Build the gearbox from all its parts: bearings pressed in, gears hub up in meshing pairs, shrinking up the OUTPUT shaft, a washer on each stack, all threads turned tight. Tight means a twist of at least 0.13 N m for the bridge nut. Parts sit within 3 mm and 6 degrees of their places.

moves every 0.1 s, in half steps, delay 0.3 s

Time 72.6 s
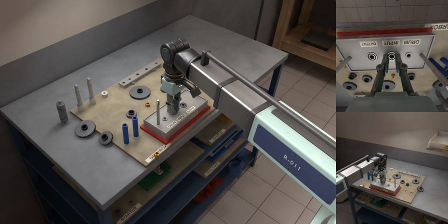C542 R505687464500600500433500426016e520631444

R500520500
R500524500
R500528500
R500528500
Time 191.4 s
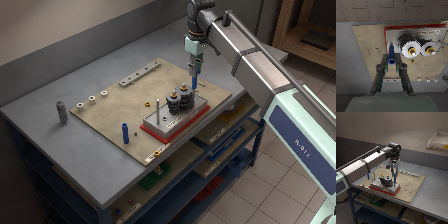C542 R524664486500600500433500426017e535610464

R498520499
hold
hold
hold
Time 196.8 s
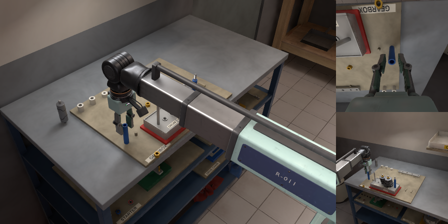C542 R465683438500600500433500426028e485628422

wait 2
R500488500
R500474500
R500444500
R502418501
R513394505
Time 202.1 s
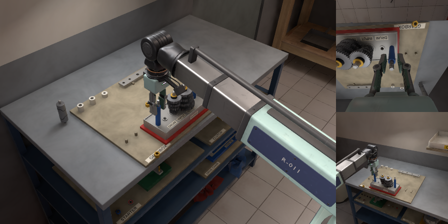C542 R491673449500600500433500426028e509620431

R407444516
R375476525
R358502527
R353518527
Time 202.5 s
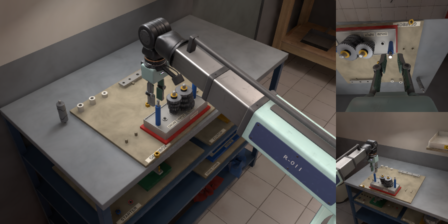C542 R489663450500600500433500426025e506611432

R351526526
R351528528
R351528528
R351526528
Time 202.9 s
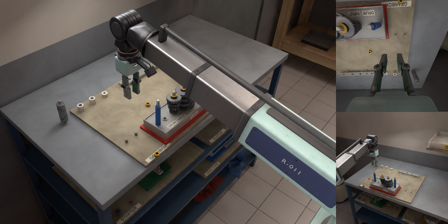C542 R468661454500600500433500426025e486608437

R351526528
R351528528
R353528527
R363526526
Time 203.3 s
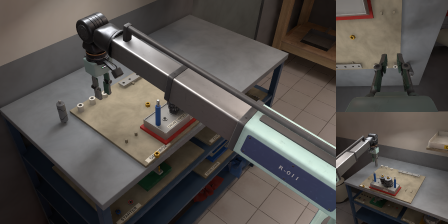C542 R444665458500600500433500426025e463612443

R377524522
R405518517
R432512513
R462506507
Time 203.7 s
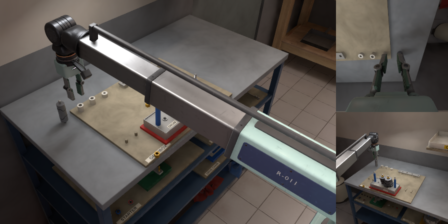C542 R420669463500600500433500426025e440615449

hold
hold
hold
hold
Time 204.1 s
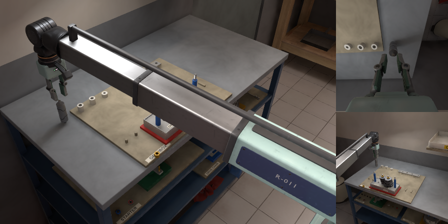C542 R407672465500600500433500426025e428617451

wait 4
R500512500
R500524500
R501536498
R501538498
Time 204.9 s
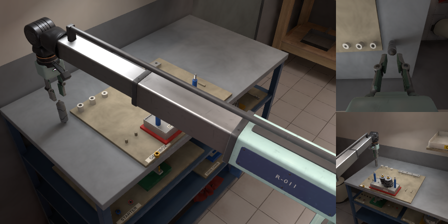C542 R406672465500600500433500426025e427618451

R501528498
hold
hold
hold
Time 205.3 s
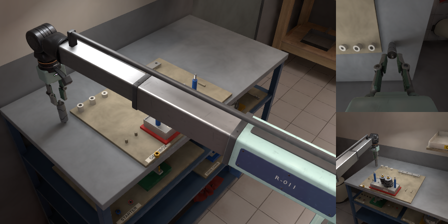C542 R407677465500600500433500426025e427622451

R500500500500500500475
hold
hold
hold
hold
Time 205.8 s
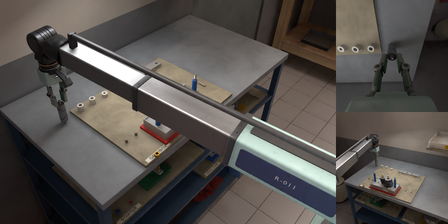C542 R407678465500600500433500426025e427623451

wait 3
R500488500
R500470500
R503438499
R514412499
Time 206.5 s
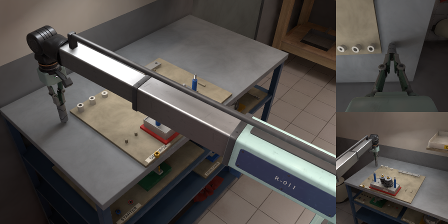C542 R407678465500600500433500426008e427623451

R550408495
R592420491
R624436485
R641446483
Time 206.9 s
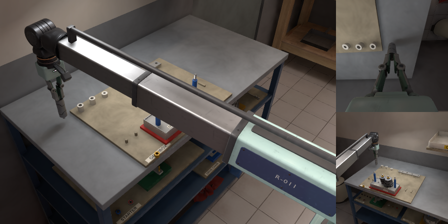C542 R407671465500600500433500426008e428617451

R646452483
R647454484
R647454484
R648456483
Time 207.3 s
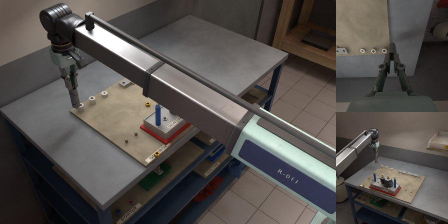C542 R424659463499600500433500426008e444606449

R647454484
R648454483
R647456484
R648456483
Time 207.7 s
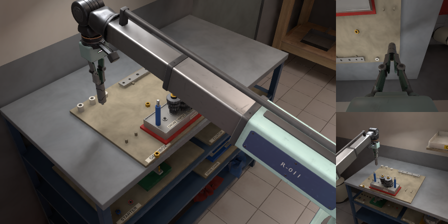C542 R447652461499600500433500426008e467600445

R647458484
R646464483
R628504485
R607548487
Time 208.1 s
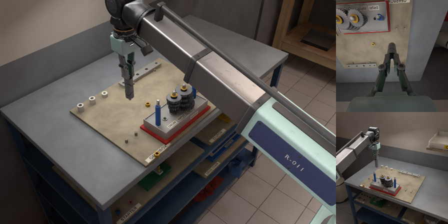C542 R471645458499600500433500426008e489595441

R568588492
R536602497
R513588498
R503566499
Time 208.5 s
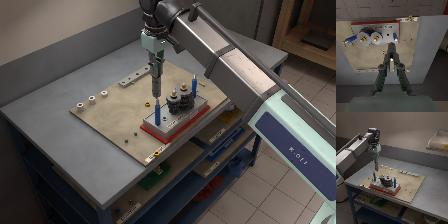C542 R493644456499600500433499426008e509595438

R501538498
R500516500
hold
hold
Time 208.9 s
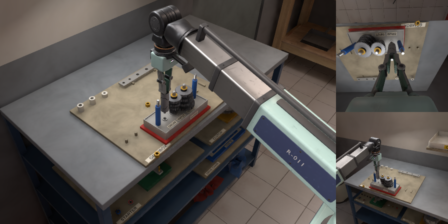C542 R497659455500600500433500426008e513607437

hold
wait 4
R502508501
R501518503
R501526503
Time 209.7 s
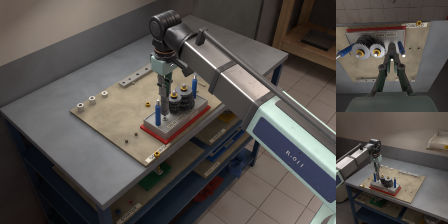C542 R497661455500600500433500426008e513609437

R501528503
R500526500
R500522500
R500514500
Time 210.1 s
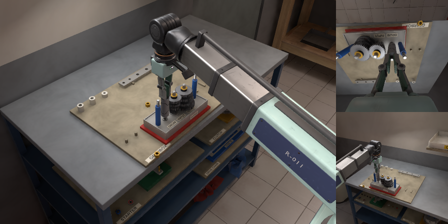C542 R497664456500600500433500426008e513611437

hold
R500502500
hold
hold
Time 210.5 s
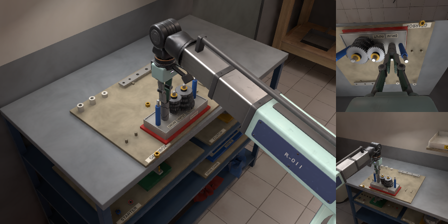C542 R497668456500600500433500426008e513615437

hold
R500500500500500500514
hold
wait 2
R500494500
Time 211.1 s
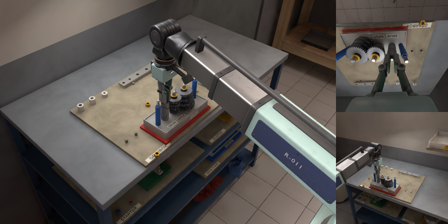C542 R497668456500600500433500426009e513615437

R501482498
R498464508500498500500
R493444521500494500500
R483452552500480500528
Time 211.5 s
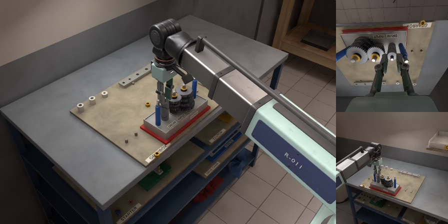C542 R497667456500600500433500426022e513615437

R474482586500464500500
R466518613500446500500
R460542628500432500500
R458552632500422500500
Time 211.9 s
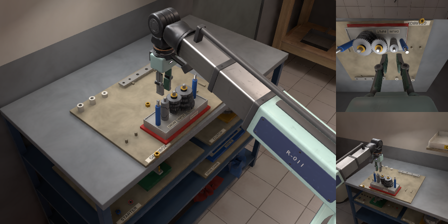C542 R496660460500600500437500422022e512609440

R458556632500416500500
R458558632502412501500
R459558635502408501500
R459556635502408501500
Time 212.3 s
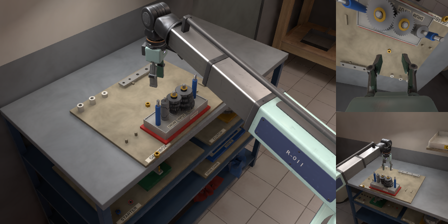C542 R490666480500600499470499405050e506612458

R457556634502408501500
R458556632502412501500
R460558633502416501500
R461556627500426500500
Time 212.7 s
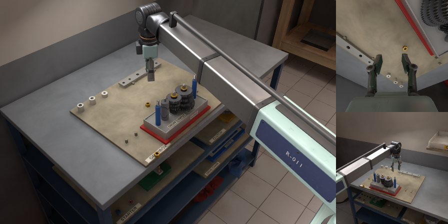C542 R483675502500600499520500402050e498620479

R463550619500438500500
R470542597500454500500
R479530573502470501500
R487518545502482501500
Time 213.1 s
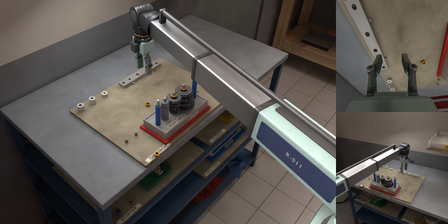C542 R476684523500600499561500420050e491628500

hold
hold
hold
hold
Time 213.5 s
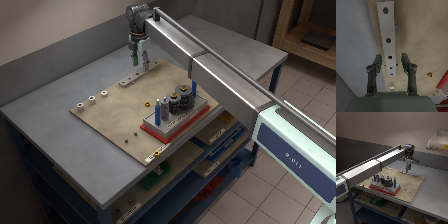C542 R473689534499600499574500432050e487633513

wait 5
R497514501
R497528501
R497540501
R497542501
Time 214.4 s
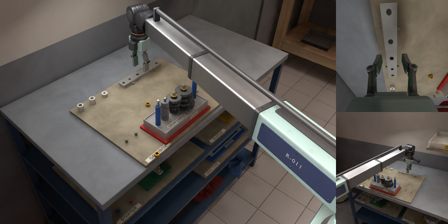C542 R472689535499600500574500433050e486633514

R498530499
hold
hold
R500502500
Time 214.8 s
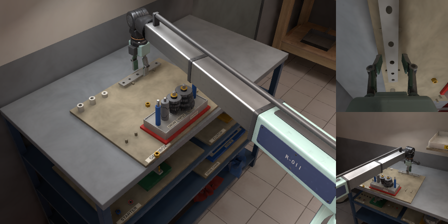C542 R472695535499600500574500433050e486638514

R502502501500500500473
hold
hold
R500500500
hold
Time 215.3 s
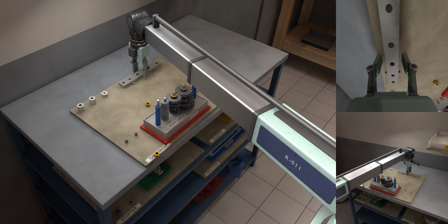C542 R472697535499600500574500433050e486640514

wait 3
R500488500
R501474498
R505448491
R511426479
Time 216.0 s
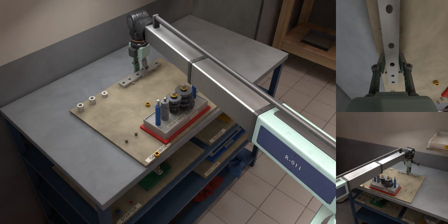C542 R472697535499600500574500433033e486640514

R524414452
R539416423
R552428401
R560440389
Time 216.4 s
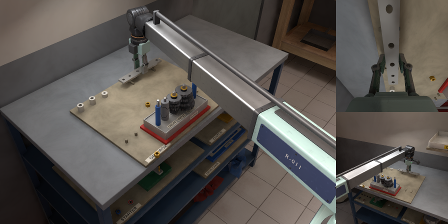C542 R473691534499600500574500433033e487634513

R564448382
R563450379
R563452379
R563452379
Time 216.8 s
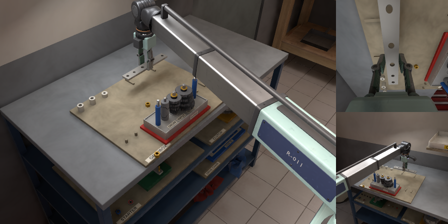C542 R480678520499600500574501433033e494623499

R563452379
R563452379
R563452379
R562454381
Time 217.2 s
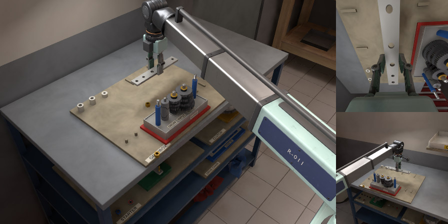C542 R490670501499600500574501433033e504617480

R557458390
R552464403
R538482430
R524500456
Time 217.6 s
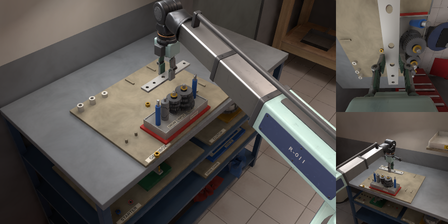C542 R500663482499600500574501433033e514610461

R511508479
hold
hold
hold
